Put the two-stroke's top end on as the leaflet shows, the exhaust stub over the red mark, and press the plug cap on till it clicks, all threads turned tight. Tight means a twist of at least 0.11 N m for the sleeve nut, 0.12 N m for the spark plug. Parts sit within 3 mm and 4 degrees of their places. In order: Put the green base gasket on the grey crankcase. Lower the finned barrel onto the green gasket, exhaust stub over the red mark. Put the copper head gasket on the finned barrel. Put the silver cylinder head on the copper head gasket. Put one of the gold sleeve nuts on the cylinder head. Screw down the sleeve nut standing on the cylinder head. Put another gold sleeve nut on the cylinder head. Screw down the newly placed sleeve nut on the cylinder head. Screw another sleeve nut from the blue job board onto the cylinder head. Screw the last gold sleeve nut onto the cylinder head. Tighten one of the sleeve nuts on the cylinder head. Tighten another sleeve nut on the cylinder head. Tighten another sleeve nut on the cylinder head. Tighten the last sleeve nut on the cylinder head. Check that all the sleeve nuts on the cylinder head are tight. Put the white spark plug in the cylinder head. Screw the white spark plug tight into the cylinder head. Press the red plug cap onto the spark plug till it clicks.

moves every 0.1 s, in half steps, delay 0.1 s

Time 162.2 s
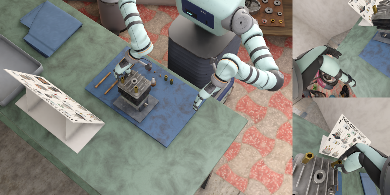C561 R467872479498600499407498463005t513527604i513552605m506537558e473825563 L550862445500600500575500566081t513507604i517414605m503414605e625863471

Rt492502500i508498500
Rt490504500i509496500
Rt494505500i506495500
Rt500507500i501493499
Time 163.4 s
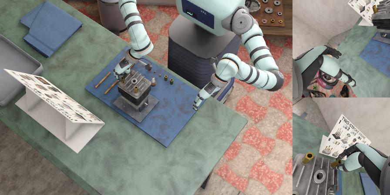C561 R467872479498600499407498463001t508530605i518549606m506537558e473825563 L551862445500600500575500566081t513507604i517414605m503414605e625863471

Ri498490496
Rt506511496
hold
Rt503501499i499499499
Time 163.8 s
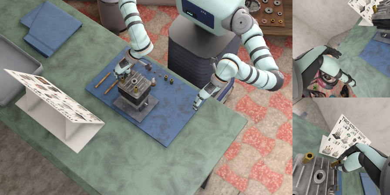C561 R467872479498600499407498463002t512529605i514550606m506537558e473825563 L550862445500600500575500566081t513507604i517414605m503414605e625863471

Rt502498499i499502499
Rt502497499i499503499
Rt498499499i502501499
Rt494501500i506499500
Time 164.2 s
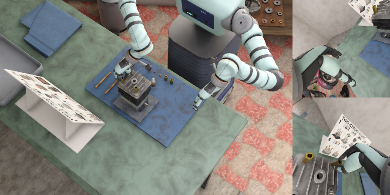C561 R467872479498600499407498463005t513527604i513552605m506537558e473825563 L550862445500600500575500566081t513507604i517414605m503414605e625863471

Rt490503500i508497500
Rt491505500i508495500
Rt496506500i503494499
Rt503508499i498492498
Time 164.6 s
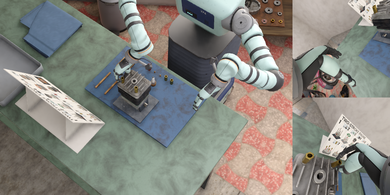C561 R467872479498600499407498463001t503529604i523550605m506537558e473825563 L551862445500600500575500566081t513507604i517414605m503414605e625863471

Rt508510499i495490498
Rt510507499i496492498
R500498504
Ri497492497
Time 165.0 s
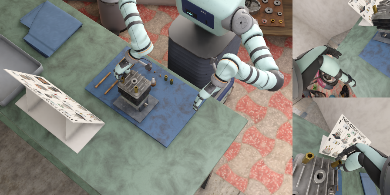C561 R467872479498600499407498463000t505532604i520547605m506537558e473825563 L551862445500600500575500566081t513507604i517414605m503414605e625863471

Rt508508498
Rt508509497i496491496
hold
Rt508510496i497490496
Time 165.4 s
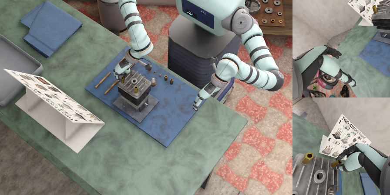C561 R467872479498600499407498463000t508530605i518549606m506537558e473825563 L550862445500600500575500566081t513507604i517414605m503414605e625863471

hold
hold
Rt503502499i499498499
Rt502499499i499501499
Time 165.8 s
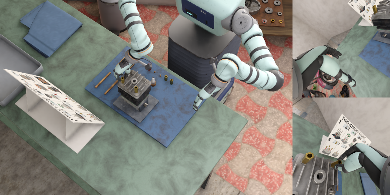C561 R467872479498600499407498463002t512529604i514550606m506537558e473825563 L550862445500600500575500566081t513507604i517414605m503414605e625863471

Rt502497499i499503499
Rt500498499i501502499
Rt496500500i505500500
Rt491502500i508497500
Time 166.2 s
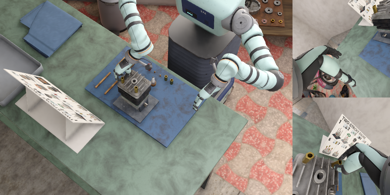C561 R467872479498600499407498463006t513526604i513553605m506537558e473825563 L551862445500600500575500566081t513507604i517414605m503414605e625863471

Rt490505500i508495500
Rt494506500i505494499
Rt501507500i500493499
Rt506509499i496491498
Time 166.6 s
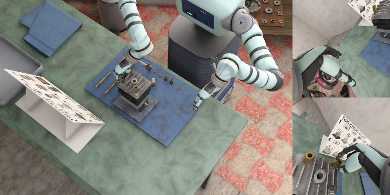C561 R467872479498600499407498463000t503530604i523548605m506537558e473825563 L551862445500600500575500566081t513507604i517414605m503414605e625863471

Rt508510498i495490497
Rt509507499i496492498
Ri497492497
Rt509508498
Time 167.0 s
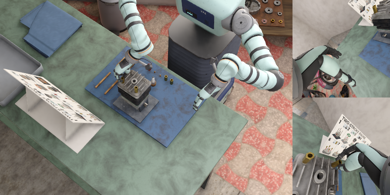C561 R467872479498600499407498463000t506531604i520548606m506537558e473825563 L551862445500600500575500566081t513507604i517414605m503414605e625863471

Ri497491496
Rt508509497i497491496
Rt508510496i497490496
Ri498490496
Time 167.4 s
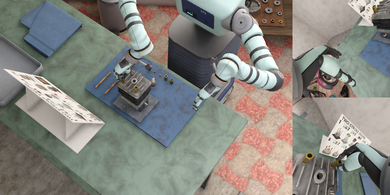C561 R467872479498600499407498463001t508530605i517549606m506537558e473825563 L550862445500600500575500566081t513507604i517414605m503414605e625863471

Rt507511496
Ri500489496
Rt502500499i499499499
Rt502497499i499502499
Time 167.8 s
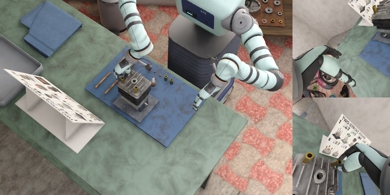C561 R467872479498600499407498463002t513529605i514550606m506537558e473825563 L550862445500600500575500566081t513507604i517414605m503414605e625863471

Rt500497499i499502499
Rt497499500i503501500
Rt493501500i507499500
Rt490504500i509496500
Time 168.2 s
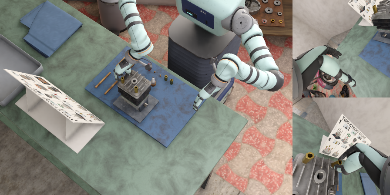C561 R467872479498600499407498463006t513526604i514553605m506537558e473825563 L551862445500600500575500566081t513507604i517414605m503414605e625863471

Rt493506500i507495499
Rt498507500i502494499
Rt504509499i497492498
Rt508510498i495490497
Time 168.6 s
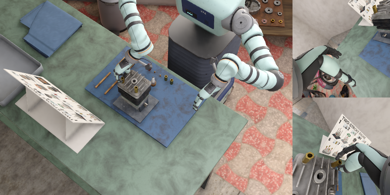C561 R467872479498600499407498463000t504531604i522548604m506537558e473825563 L551862445500600500575500566081t513507604i517414605m503414605e625863471

Rt509507499i496492498
hold
Rt509507498i497492497
hold
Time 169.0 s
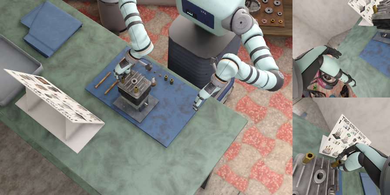C561 R467872479498600499407498463000t506531605i520548606m506537558e473825563 L551862445500600500575500566081t513507604i517414605m503414605e625863471

Rt508509497i497491496
Ri497490496
Rt507511496i497490496
Rt507511496
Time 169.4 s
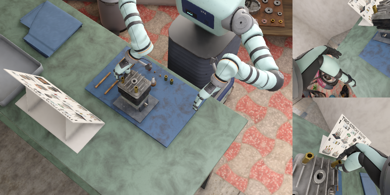C561 R467872479498600499407498463002t510529605i516550605m506537558e473825563 L550862445500600500575500566081t513507604i517414605m503414605e625863471

R500498504
Rt502501499i500498499
Rt501499499i500501499
Rt501497499i500503499
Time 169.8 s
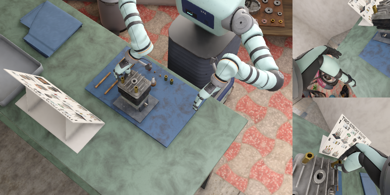C561 R467872479498600499407498463003t513528605i513551605m506537558e473825563 L550862445500600500575500566081t513507604i517414605m503414605e625863471

Rt499498499i502502499
Rt494500500i505500500
Rt491503500i508497500
Rt491505500i508495500
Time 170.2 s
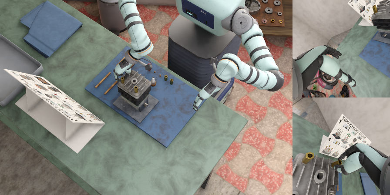C561 R467872479498600499407498463006t512526604i515553604m506537558e473825563 L551862445500600500575500566081t513507604i517414605m503414605e625863471

Rt496506500i504494500
Rt502508500i499492499
Rt507510499i496491498
Rt508510498i495490497
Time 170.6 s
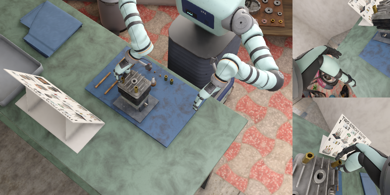C561 R467872479498600499407498463000t504532604i522547605m506537558e473825563 L551862445500600500575500566081t513507604i517414605m503414605e625863471

Rt509507498i496493497
hold
Rt509508498i497492497
Rt508509497
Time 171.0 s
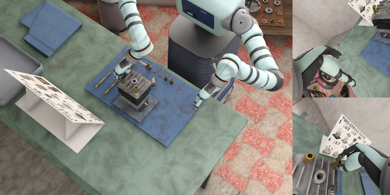C561 R467872479498600499407498463000t507530605i519548605m506537558e473825563 L550862445500600500575500566081t513507604i517414605m503414605e625863471

Rt508510497i497491496
Rt507510496
Rt507511496i498490496
Ri499489496
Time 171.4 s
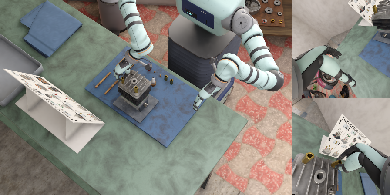C561 R467872479498600499407498463002t510529605i515550605m506537558e473825563 L550862445500600500575500566081t513507604i517414605m503414605e625863471

hold
Rt502500499i499500499
Rt501497499i500503499
Rt500498499
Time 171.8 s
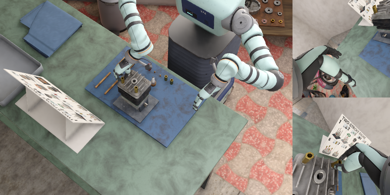C561 R467872479498600499407498463003t513528605i513551605m506537558e473825563 L550862445500600500575500566081t513507604i517414605m503414605e625863471

Rt496499500i504501500
Rt492502500i508498500
Rt490504500i509496500
Rt494506500i506495500
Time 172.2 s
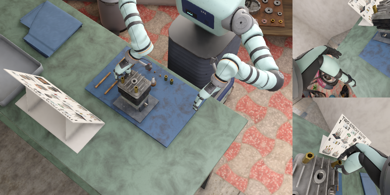C561 R467872479498600499407498463005t508527604i519552605m506537558e473825563 L551862445500600500575500566081t513507604i517414605m503414605e625863471

Rt500507499i501493499
Rt506509499i497491498
Rt508510498i495490497
Rt509507499i496493498
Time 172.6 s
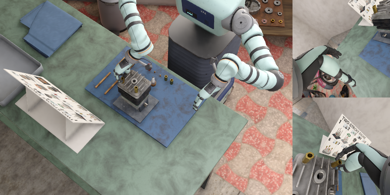C561 R467872479498600499407498463000t505532604i522547605m506537558e473825563 L551862445500600500575500566081t513507604i517414605m503414605e625863471

hold
Ri497492497
Rt508508497
Rt508509497i496491496
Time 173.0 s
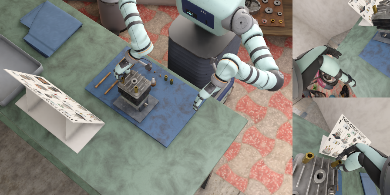C561 R467872479498600499407498463000t507531605i520548606m506537558e473825563 L551862445500600500575500566081t513507604i517414605m503414605e625863471

hold
Rt507511497i497490496
Rt507511496
Rt506512496
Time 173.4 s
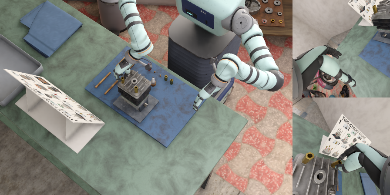C561 R467872479498600499407498463002t511529605i514550605m506537558e473825563 L550862445500600500575500566081t513507604i517414605m503414605e625863471

R500498504t502501499i500499499
Rt501498499i500502499
Rt501497499i500503499
Rt498499499i502501499
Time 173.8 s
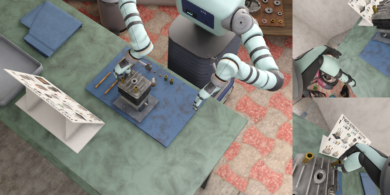C561 R467872479498600499407498463005t513527604i513552605m506537558e473825563 L550862445500600500575500566081t513507604i517414605m503414605e625863471

Rt493501500i506499500
Rt490504500i509497500
Rt491505500i508495500
Rt497506499i503494499
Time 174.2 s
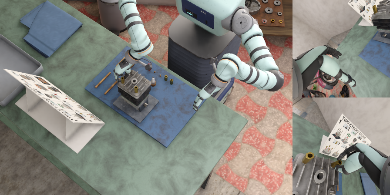C561 R467872479498600499407498463005t507527604i519552605m506537558e473825563 L551862445500600500575500566081t513507604i517414605m503414605e625863471

Rt504508499i498492498
Rt508510499i495491498
Rt510507499
Rt509507499
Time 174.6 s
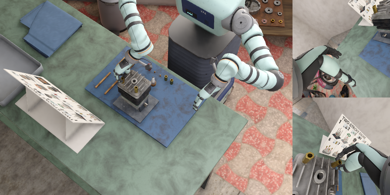C561 R467872479498600499407498463000t504532604i521547604m506537558e473825563 L551862445500600500575500566081t513507604i517414605m503414605e625863471

Ri497492497
Rt508508498
Rt508509497i497491496
hold
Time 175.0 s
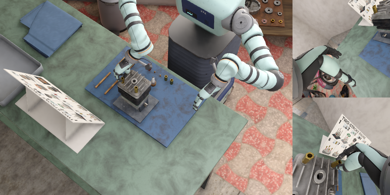C561 R467872479498600499407498463000t507530605i518549606m506537558e473825563 L550862445500600500575500566081t513507604i517414605m503414605e625863471

Rt508510496i498490496
Rt507511496i498490496
hold
Rt503502499i499499499
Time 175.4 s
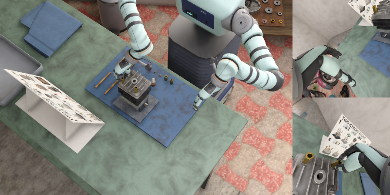C561 R466872479498600499407498463002t511529605i515550605m506537558e473825563 L550862445500600500575500566081t513507604i517414605m503414605e625863471

R500498504t502499499i500501499
Rt502497499i500503499
Rt500498499i501502499
Rt495500500i504500500
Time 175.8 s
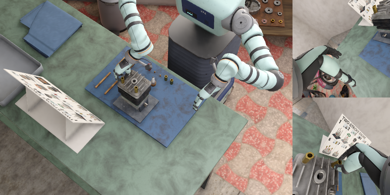C561 R467872479498600499407498463006t513526604i513552604m506537558e473825563 L551862445500600500575500566081t513507604i517414605m503414605e625863471

Rt491503500i508498500
Rt491505500i509495500
Rt495506500i506495500
Rt501507499i500493499
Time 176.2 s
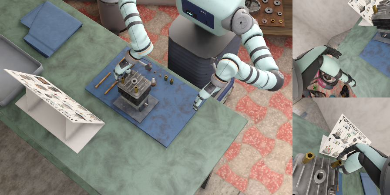C561 R467872479498600499407498463004t506528604i521551605m506537558e473825563 L551862445500600500575500566081t513507604i517414605m503414605e625863471

Rt506509499i496491498
Rt508510498i495490497
Rt509507499i496493498
hold
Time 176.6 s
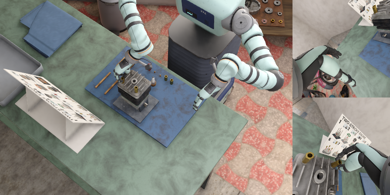C561 R467872479498600499407498463000t505532604i521547605m506537558e473825563 L551862445500600500575500566081t513507604i517414605m503414605e625863471

Rt509508498i497493497
Ri497492496
Rt508509497i497491496
Rt508510496i497491496
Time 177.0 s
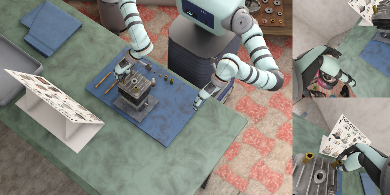C561 R467872479498600499407498463001t508530605i518549605m506537558e473825563 L551862445500600500575500566081t513507604i517414605m503414605e625863471

Rt507511496
Ri499490496
Rt505512496
Rt502501499i499500499
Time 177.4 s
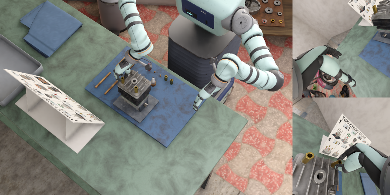C561 R467872479498600499407498463002t512529605i514550605m506537558e473825563 L550862445500600500575500566081t513507604i517414605m503414605e625863471

Rt502497499i499503499
Rt501497499
Rt498499500i503501500
Rt493501500i507499500
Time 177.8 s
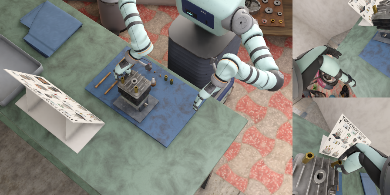C561 R467872479498600499407498463006t513526604i513553604m506537558e473825563 L550862445500600500575500566081t513507604i517414605m503414605e625863471

Rt491504500i509496500
Rt493506500i507495500
Rt498507500i502494500
R500498504t504509499i497492498
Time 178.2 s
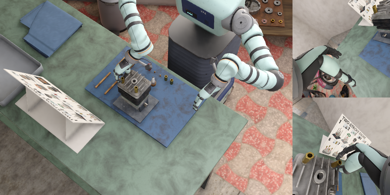C561 R467872479498600499407498463002t505528604i522550605m506537558e473825563 L551862445500600500575500566081t513507604i517414605m503414605e625863471

Rt508510498i495490497
Rt509508499i495492498
hold
Rt508508498i497492497
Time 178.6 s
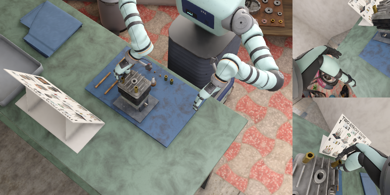C561 R467872479498600499407498463000t505531604i520548605m506537558e473825563 L551862445500600500575500566081t513507604i517414605m503414605e625863471

Rt508509497
Ri498491496
Rt507510496i497491496
Rt507511496i497490496
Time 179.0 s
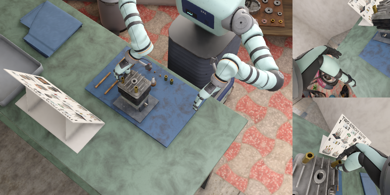C561 R467872479498600499407498463001t508530605i518549606m506537558e473825563 L550862445500600500575500566081t513507604i517414605m503414605e625863471

Rt507511496
hold
Rt502502499i500499499
Rt501499499i500502499
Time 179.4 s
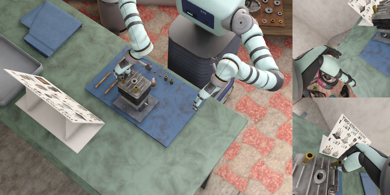C561 R466872479498600499407498463002t513529605i513550605m506537558e473825563 L550862445500600500575500566081t513507604i517414605m503414605e625863471

Rt501498499i500503499
Rt498498499i501501499
Rt494500500i505500500
Rt491503500i509497500
